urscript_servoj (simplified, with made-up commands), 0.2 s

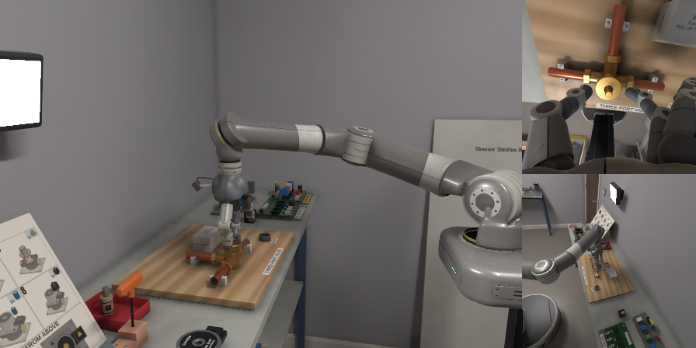R joints 42 78 95 77 142 -120 -12, 703 -28 972, 0 0 -100, 0 -100 0, 58, tips 0 -42 175, 30 122 159, 0 39 178, -30 124 158. Torso joints 724. Base. Camera 443 1036 1379, 16 -96 -21, -99 -16 -1
servoj([0.7388, 1.3664, 1.6588, 1.3472, 2.4730, -2.1026, -0.2178])
rq_move(159)
set_thumb([0.000, -0.042, 0.175])
set_index([0.030, 0.122, 0.159])
set_middle([0.000, 0.039, 0.178])
set_ring([-0.030, 0.124, 0.158])
set_torso([0.724])
set_base([0.000, 0.000, 0.0000])

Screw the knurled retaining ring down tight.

servoj([0.7251, 1.4528, 1.7635, 1.3497, 2.4475, -2.2375, -0.5839])
rq_move(158)
set_thumb([0.000, -0.041, 0.175])
set_index([0.030, 0.125, 0.156])
set_middle([0.000, 0.040, 0.178])
set_ring([-0.030, 0.124, 0.156])
set_base([0.000, 0.000, 0.0004])
